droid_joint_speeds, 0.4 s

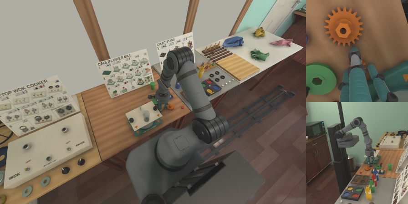R joints 94 -90 54 112 -5 17 70, 392 -182 16, 0 0 -100, -98 -20 0, 46. Torso joints 868. Base. Head -31 55. Camera 1 132 831, 49 -29 -82, -52 -86 0

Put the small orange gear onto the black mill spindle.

[-0.11, 0.11, -0.01, 0.03, 0.03, 0.00, -0.98, 0.72, 0.000, 0.000, 0.000, 0.000, 0.00, 0.00]
